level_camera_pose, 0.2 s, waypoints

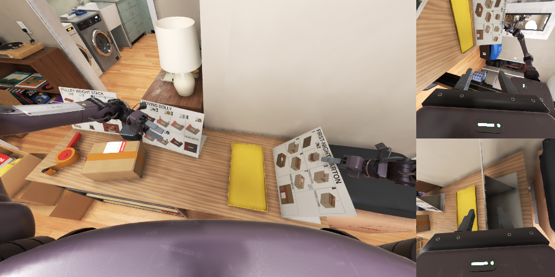R 549 574 282, -34 76 56, 86 48 -14, 51. L -204 468 357, 86 35 -37, 32 -94 -14, 60. Base. Head 0 54. Camera 821, 0 81 58, 100 0 0
R637644321466576556586548486051 L449617339586535463532406486060 B500500500 E500500

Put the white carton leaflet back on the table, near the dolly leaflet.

R637644321466576556587548487051 L449617339587534463532406487060 B500499500 E499500
